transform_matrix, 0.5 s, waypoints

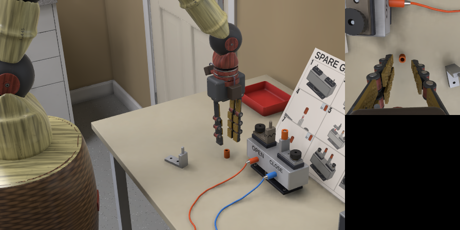R 563 106 72, 0 0 -100, -91 -42 0, 34. Base. Camera 308 -1229 871, 7 88 -47, 99 -11 -5
matrix: 0.422 -0.907 -0.001 0.563 -0.907 -0.422 -0.002 0.106 0.002 0.001 -1.000 0.072; gripper: 0.034
base: 0.000 0.000 0.000

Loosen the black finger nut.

matrix: -0.357 -0.934 -0.007 0.601 -0.934 0.357 0.003 0.083 0.000 0.007 -1.000 0.170
